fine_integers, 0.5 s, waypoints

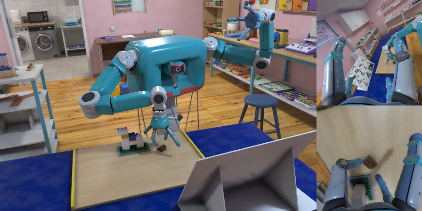R 386 -274 58, -1 1 -100, 32 -95 -1, 46, tips 0 -29 123, 97 0 108, 0 30 123, -96 0 109. L 390 187 518, 19 -98 -7, -96 -20 21, 126, tips 0 73 123, 73 0 123, 0 -73 123, -73 0 123. Base. Camera 1319 -800 658, -81 45 -37, 51 86 -6
38601,-27376,5825,-30889,-5150,138,4562,0,-2950,12292,9658,0,10798,0,2952,12317,-9599,0,10859,39050,18709,51758,14867,-9804,11658,12610,0,7272,12312,7281,0,12308,0,-7281,12308,-7280,0,12308,0,0,0

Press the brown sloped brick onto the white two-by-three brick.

38601,-27376,3825,-30909,-5016,149,4554,0,-2883,12316,9582,0,10888,0,2932,12312,-9606,0,10851,39020,18789,51723,14866,-9807,11675,12610,0,7273,12311,7281,0,12307,0,-7282,12307,-7282,0,12307,0,1,-10
